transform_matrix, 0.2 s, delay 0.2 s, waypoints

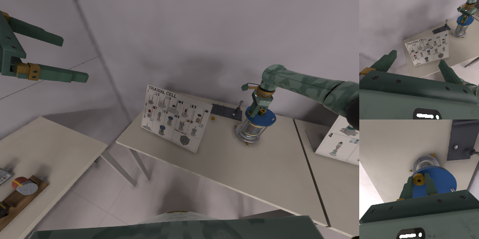R 551 -410 1066, -1 -1 -100, 96 -28 -1, 29. L 396 231 1412, 69 -45 -57, -71 -59 -40, 110. Base. Camera 107 -3 1513, 68 -3 -73, -4 -100 0
right matrix: 0.277 0.961 -0.008 0.551 0.961 -0.277 -0.007 -0.410 -0.009 -0.006 -1.000 1.066; gripper: 0.029
left matrix: 0.154 -0.706 0.691 0.396 -0.672 -0.587 -0.451 0.231 0.724 -0.395 -0.565 1.412; gripper: 0.110
base: 0.000 0.000 0.000

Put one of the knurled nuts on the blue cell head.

right matrix: 0.556 0.831 -0.010 0.551 0.831 -0.556 -0.004 -0.410 -0.009 -0.006 -1.000 1.065; gripper: 0.033
left matrix: 0.153 -0.706 0.692 0.396 -0.672 -0.587 -0.451 0.230 0.724 -0.396 -0.564 1.412
